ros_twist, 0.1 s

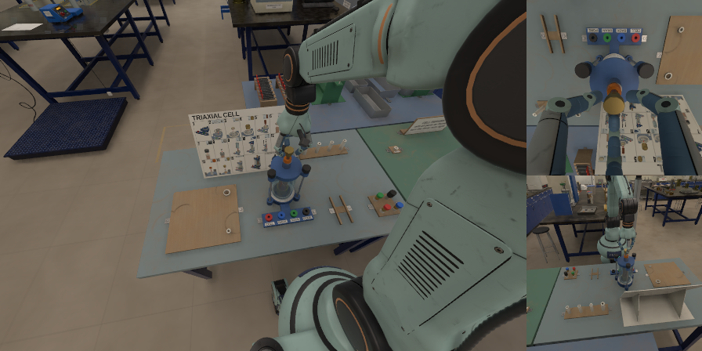R 420 50 295, 0 0 -100, 50 87 0, 39, tips 0 -28 147, 24 14 147, -24 14 146. Base. Camera 41 198 718, 56 -9 -82, -16 -99 0

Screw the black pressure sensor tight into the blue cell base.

twist: {linear: {x: -0.004, y: -0.040, z: 0.092}, angular: {x: 0.00, y: 0.00, z: 0.00}}
gripper: {position: 0.039}
thumb: {thumb_x: 0.000, thumb_y: 0.000, thumb_z: 0.000}
index: {index_x: 0.000, index_y: 0.000, index_z: 0.000}
middle: {middle_x: 0.000, middle_y: 0.000, middle_z: 0.000}
cmd_vel: {linear: {x: 0.000, y: 0.000}, angular: {z: 0.00}}
